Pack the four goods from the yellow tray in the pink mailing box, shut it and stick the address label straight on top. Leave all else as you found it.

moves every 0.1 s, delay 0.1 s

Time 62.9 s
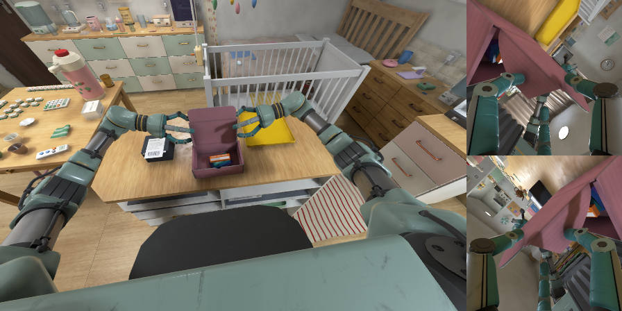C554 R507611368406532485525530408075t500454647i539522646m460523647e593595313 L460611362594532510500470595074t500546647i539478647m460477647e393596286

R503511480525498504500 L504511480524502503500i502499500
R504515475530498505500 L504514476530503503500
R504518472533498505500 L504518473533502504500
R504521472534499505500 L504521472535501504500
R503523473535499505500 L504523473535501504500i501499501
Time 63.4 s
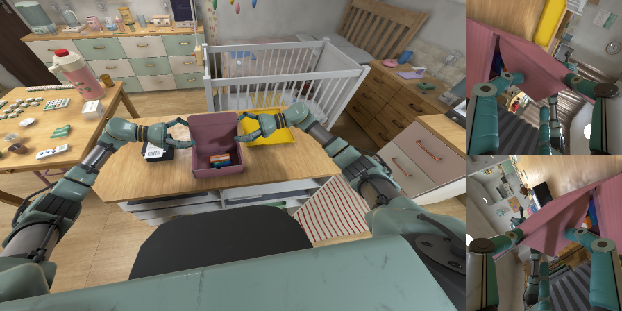C554 R508616361405531494525560424076t500453647i539522646m460523647e600603304 L461616355593531518505440580076t500546647i540477646m460477647e389603276

R503525476534499505500i502501501 L504525476535501505500
R502526479534498504500 L503526479534502506500i500499501
R503524485532495499500t500502500 L501524484530505510500
R504517491527489491500 L499517490523511516500
R505509498522484483500 L496509497517516522500
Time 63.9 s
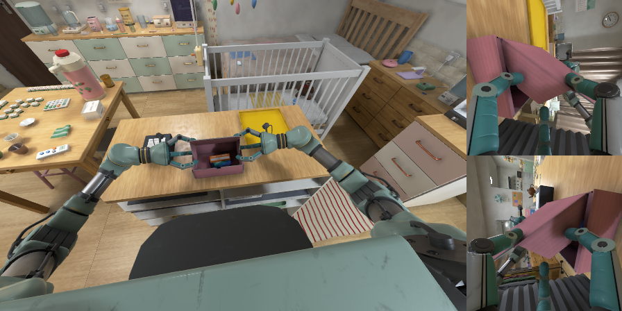C554 R509626352404526506522590463077t500453647i541523647m460523647e605613290 L462626346592526530512410541077t500547647i541477647m460477647e388613261

R506503502518482478500t500502500 L494503501511519526500
R507502503515481476500i500499500 L492502501508519527500t500498500i500501500
R508503501514483476500t500502500i499500500 L492502499506517527500
R507506497511485479500 L494506495505514523500
R505512492508490485500 L497512491504510516500
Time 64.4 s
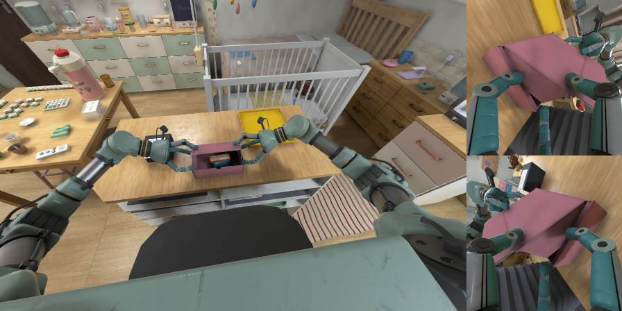C554 R512630352415553494553585497077t500453647i541523647m460523647e606601300 L460630345584553515550415516077t500547647i540476647m460477647e384602270

R504519489504494491500 L499519488502506509500
R503524487t500503500 L500524487e503510495
R502525488t500503499 L501525488t500497499e504514492
R502525489 L502525489
R501517493t500503499 L501516493
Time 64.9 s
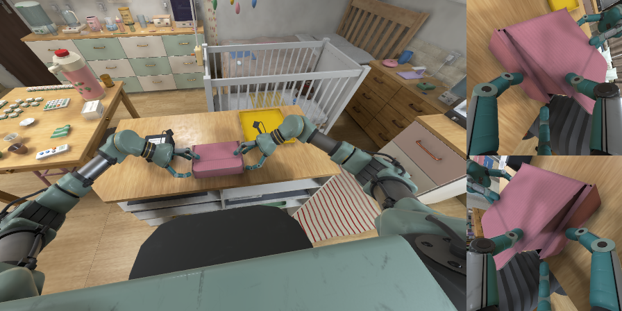C554 R514638348424564490564576508076t500454647i541524647m460523647e606599301 L459638341576564510564423508077t500547647i540477647m460477647e384600271

R500500499 L500500499
R500483505t500502500 L498482505
R501471509 L496471508t500499500
R505467511e499488510 L492466510t500501501
R509466513 L487466510
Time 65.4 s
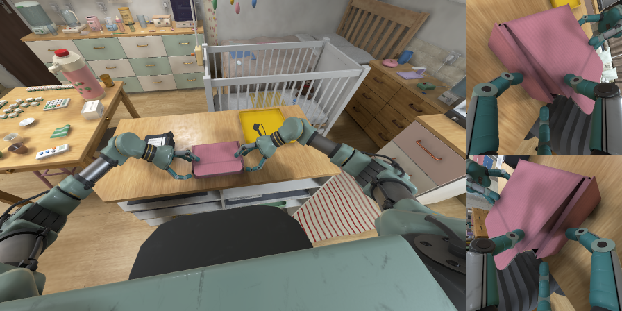C554 R514637349424564490564577508075t500456646i541524647m460523647e606598302 L458637341576564510564423508075t500544646i540477647m460477647e383599272

R514466513t500499501 L483465511501500501500
R518464512500501500500 L480465512502501503500t500501500
R516462503496504497500t500498500 L484468518505504508500
R506458487489511492500 L496477531511509517500
R493456471482517488500 L511487544516513524500
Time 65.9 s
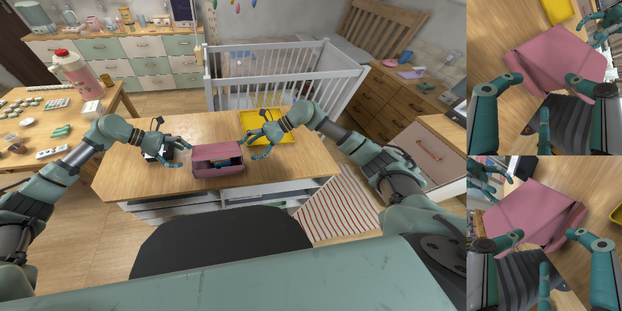C554 R520624353425565490565576507076t500455647i541524647m460523647e609592304 L452624346574566510566425506076t500546647i540477647m460477647e381591275

R482458461478522485500 L523495552520515529500
R476463457477523483500 L529501553520515529500
R471469455476524482500 L533506551519514528500
R465475455477524483500 L535512547518513526500
R458480458478523484500 L539517543516511523500
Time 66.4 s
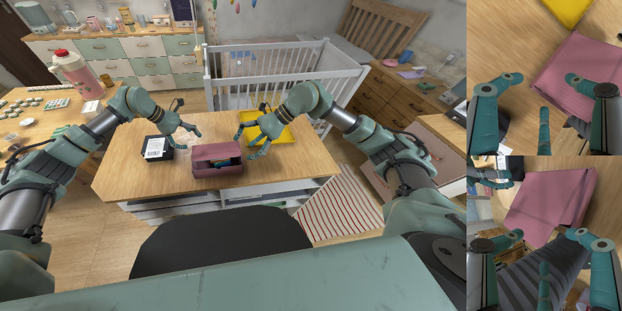C554 R514608339437577490575557466076t500454646i541524647m460523647e608583309 L459623367548586517586457475076t500546647i540477647m460477647e394579296

R452486463480520486500 L542523537514510520500
R448492469482517487500 L544527532512508517500
R449497475485515489500 L541529525510507514500
R456499481488512491500e447503519 L535525519509505511500
R468499486492508494500 L526518512506504507500
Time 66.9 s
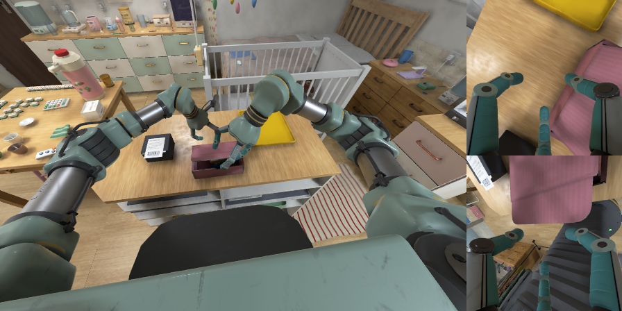C554 R492603323451585482568525431076t500454646i541524647m460523647e583580324 L477634384524592530589491455076t500546647i540477647m460477647e422577311

R482499491 L515509506
hold
R498498498500501500500
hold
hold
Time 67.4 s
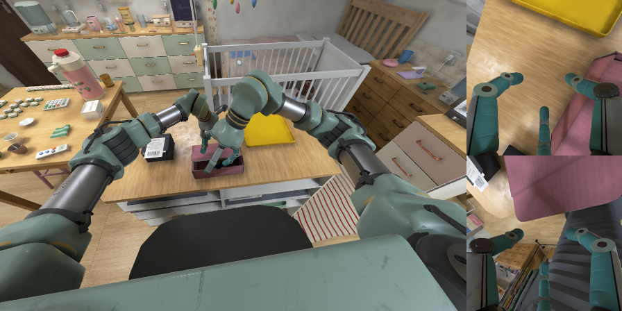C554 R486603321453586480565519426076t500454646i541524647m460523647e577581325 L482638387521592533588497452076t500546647i540477647m460477647e427578312

R500499499
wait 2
L499499499
L498499499
hold
L499498498
hold
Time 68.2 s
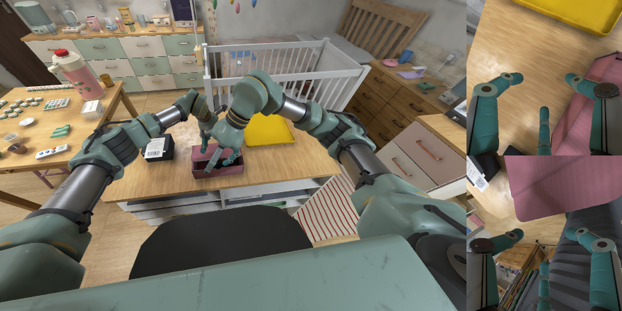C554 R486603321453586480565519426076t500454646i541524647m460523647e578581325 L482638387521592533588497453076t500546647i540477647m460477647e426578312

hold
R499507502 L500499494e500505498
R499515505500499500500 L500501490
R499523507501498500500 L501503486500499500500
R499525506503498499500 L501503486
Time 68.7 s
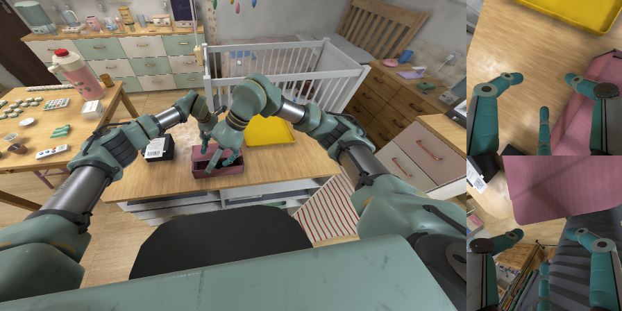C554 R486606322453586480565519427076t500454646i541524647m460523647e578582325 L482639386521592533588497453076t500546647i540477647m460477647e425579311

R500526500505497499500 L500502486
R501525495508496498500 L500502486
R503526490510495498500
R503526488510495497500
R503529487510496497500 L500499497
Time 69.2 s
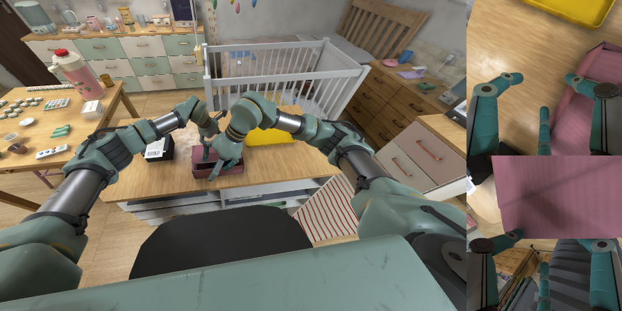C554 R487618322456589486570524432076t500454646i541524647m460523647e579586323 L482640381521592534588497453076t500546647i540477647m460477647e422581309

R502530488509497498500
R502531488508497499500i499499499
R502531490507497499500
R502530492505497499500t500500501i500498499
R501530494504497498500
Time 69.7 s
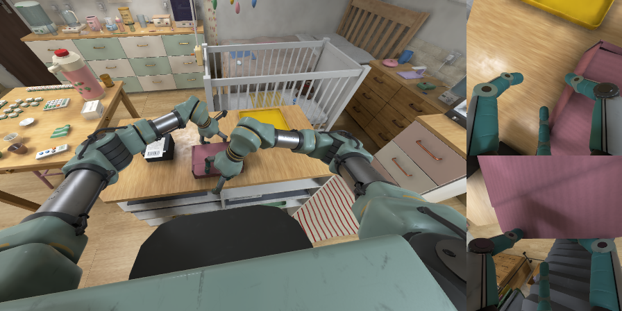C554 R488631318458591495573530439076t500453646i538524646m460523647e580592320 L482640381521592534588497453076t500546647i540477647m461477647e422581310

R501527495503497499500t500501501
R500525497i502498500
R500521499502498499500t500502500
R500519501502497499500i503498501 Lm499501500
R500516502503497499500
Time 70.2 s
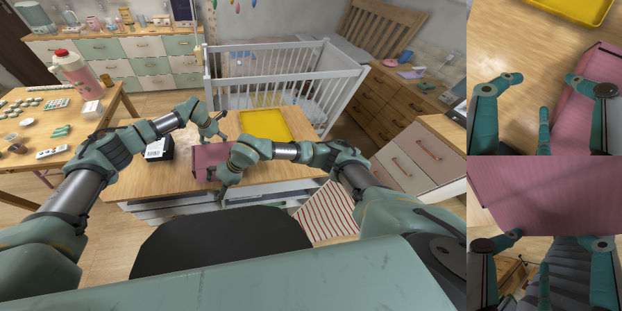C554 R488642317459591498575533443076t500453647i539524646m460523647e582598316 L482640381521592534588497453076t500546647i540477647m461477647e422581310

R500516503504497499500
R499514506505497498500t500503500
R499510508505497498500i502497500 Lm499501499
R499503509504497498500t500504499
R499496510504498499500i502497499
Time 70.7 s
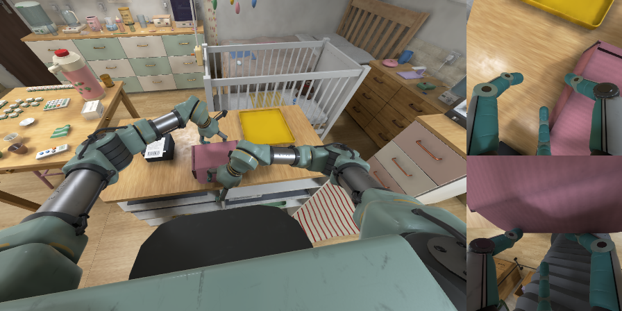C554 R488647319459591502577536448076t500453647i540524647m460523647e582600315 L482640381521592534588497453076t500545647i540477647m461477646e422581310

R499491509t500504499 Lm498501500
R498487509503499499500
R498483509502500499500t500501500i504495500 Lt500504500
R498481509t500499501i505494500 Lt500505500
R498480509502501499500t500498501 Lt500506500
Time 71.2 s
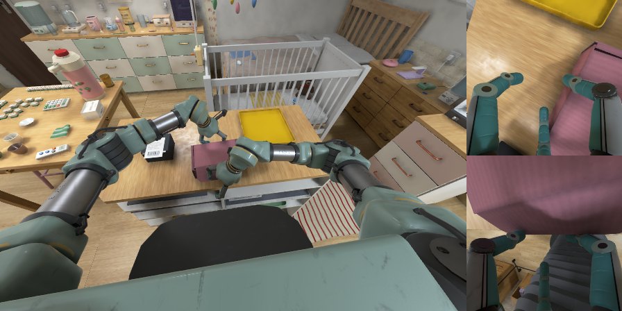C554 R488644321459591504578537449073t500457646i537526646m460523647e581598317 L482640382520592534589498454074t500542646i540477647m460476646e422581310

R498481509502502499500t500497501i506493500 Lt500507500m499502500
R497481509i506493500 Lm498502501
R497481509502502500500t500497501 Lt500507501
R497481509502502500500t500497501
R497483509501503500500
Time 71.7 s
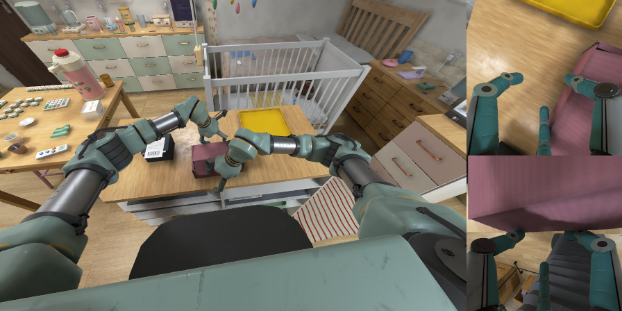C554 R487637324460591506576538448074t500456647i541521647m460523647e580593319 L482640381521592534588497453076t500546646i540477647m461478647e422581310

R497484510501505499500t500497500i504498500
R496485511500507499500t500497500i503499500
R496489512500509499500t500496500i502499500
R495492511499510500500
Rt500495500i498503500 Lt500503500m497500499
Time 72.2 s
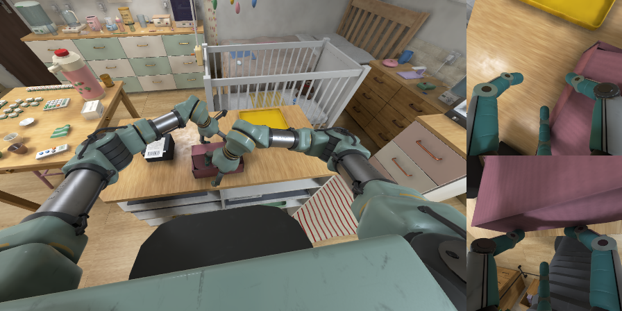C554 R486632328461591510572537442076t500456647i544519646m460523647e578590322 L482640381521592534588497453077t500547647i540477647m461478647e422581310

R498497505500505500500i496504500
Rt500495500 Lm497499499
Ri498502500 Lt500502500
hold
hold
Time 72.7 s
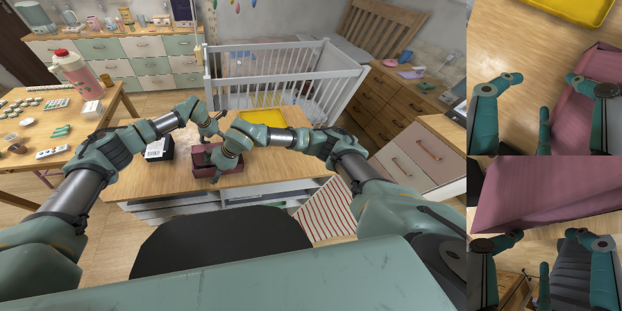C554 R485632330461592512569537438076t500454646i540523647m460523647e577590322 L482640381521592534588497453076t500547647i540477647m461477646e422581310

R500496501500499495500t500496500 Lt500502500m496499500
R500494502501497490500
R500492504501494483500 Lt500502500
R500491505502492480500t500496501
R501491506502489479500
R502492506503487482500 Lt500501500
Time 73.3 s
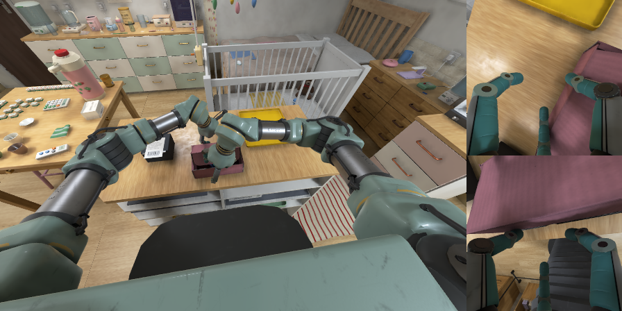C554 R486631331475596511578527443076t500454646i540523647m460523647e570582327 L482640381521592534588497453077t500547647i540477647m460477646e422581310

R502494507503486487500 Lm496500501
R503496506503485493500t500497500e492487504
R504496504501485500500e506497500
R505495500499486506500t500498500e519507496 Lm497501500
R505493499497490513500
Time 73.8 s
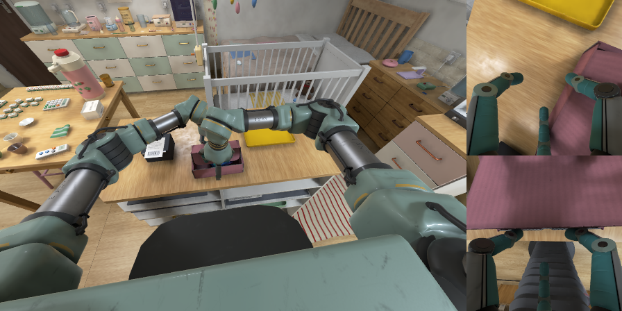C554 R488629333488599510592515463077t500452647i539523646m460523647e566573330 L483640381521592534588497453078t500547647i540477647m459476647e422581310

R505492499495493519500t500501500 Lt500500499
R505491500494497523500t500502500 Lt500499500m498502500
R505491502493500525500t500503500i503498500
R504491503493503526500i504498500 Lm499502499
R503492504493505525500i505498500
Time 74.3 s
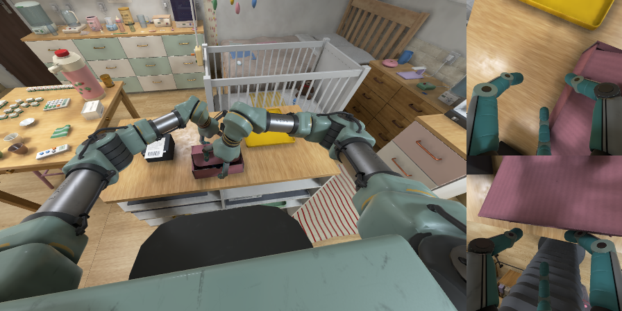C554 R489627333464593503588535468075t500453647i537524646m460523647e579581325 L482640381521592534588497453077t500546646i540477647m459476647e422581310

R502493504493507525500i506498501 Lt500501500m500502499
R502493504493509524500i507497501
R501494505494513521500i507497501 Lm500502500
R499495505495518517500i507497500 Lt500502500
R497496506496521511500i507498500
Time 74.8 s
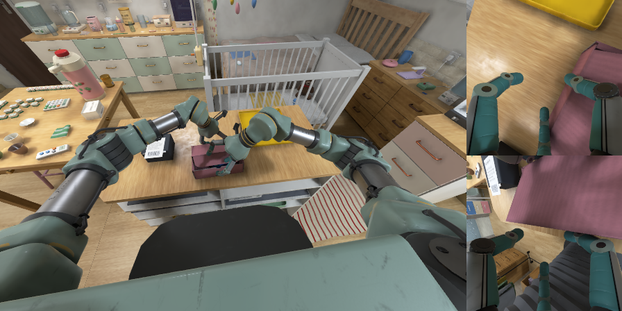C554 R489624334435576501568558455074t500454647i538523647m460523647e592595314 L482640381521592534588497453076t500545646i540477647m459477646e422581310

R496497506497523505500i508499500
R494498506496523499500 Lt500503501
R493499506496521493500i508500500
R493500505494513486500 Lm500501501
R493501504494505481500i508501500
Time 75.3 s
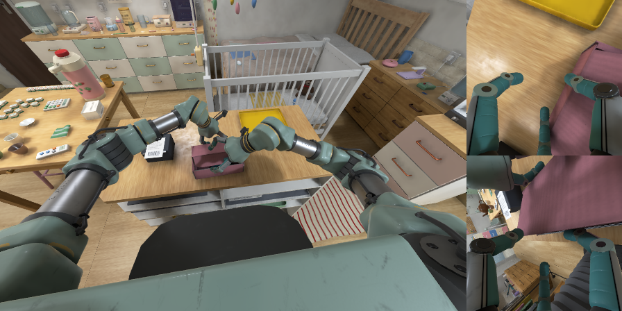C554 R487623337435574518546557432074t500454647i538521647m460523647e589600312 L482640381521592534588497453076t500546647i540477647m460478646e422581310

R494501503493500480500i508501500
R496501502494498482500 Lm501500500
R498500501496498488500i508500500 Lm501499500
hold
hold
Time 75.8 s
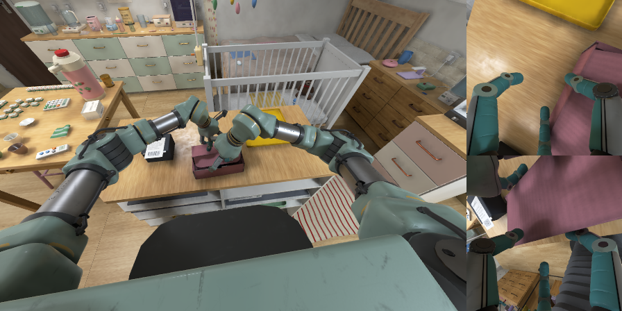C554 R486625338454588512556539427076t500454647i541523646m460523647e580591321 L482640381521592534588497453076t500546647i540477647m460478647e422581310

Ri506499500 Lt500502500
hold
R500499500i505498500 Lt500503499
R500502498501496501500
R501507496502493501500i504498501
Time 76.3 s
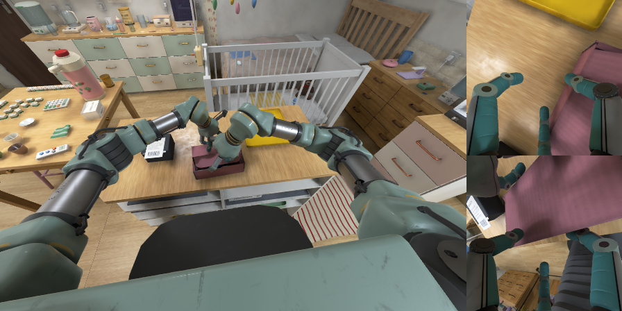C554 R486625338456589511557538427077t500454647i542524646m460523647e579590321 L482640381521592534589497454076t500546647i540477647m460477647e422581310

R501511494502490501500
R501512493502491499500
R500511492500495495500i502497500
R499510491499500491500i502497500 L499499499t500502501
R497510490496504489500i502497500 L497497506500499501500
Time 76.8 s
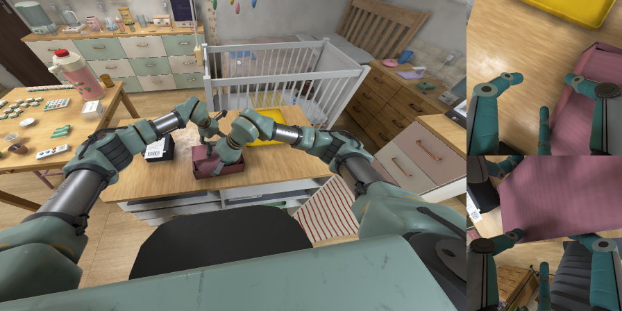C554 R487630335457590508565537434077t500454647i542524647m460523647e579591321 L482640381521592534589497454076t500546646i540477647m460477647e422581309

R497513490495505488500i501497500 L493493514501497501500t500497501i496502500m504502500
R498516491493503489500i499500500 L486486518501496500500t500488500i490506499m511506499
R499517493493500491500i497501500 L479479514501495498500i489506500
R499516495492497493500i497502500 L468473498500489493500t500488500i489506500m511506500
R499514496493497494500 L458470480499482486500t500496499i495503499m505503499
